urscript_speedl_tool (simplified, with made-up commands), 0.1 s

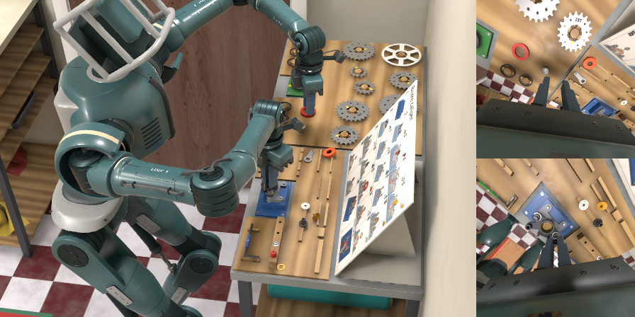R 10 1334 1397, -1 100 0, 76 0 -65, 9. L 121 1316 1657, -1 100 0, 16 0 -99, 24. Base. Camera 1428, -3 67 74, 100 5 0

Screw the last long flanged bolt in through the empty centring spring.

right: speedl(in_tool([-0.001, 0.000, 0.026, 0.00, 0.00, 0.00]), a=5)
right: rq_move(255)
left: speedl(in_tool([0.000, 0.000, 0.000, 0.00, 0.00, 0.00]), a=5)
left: rq_move(200)
set_base([0.000, 0.000, 0.00])
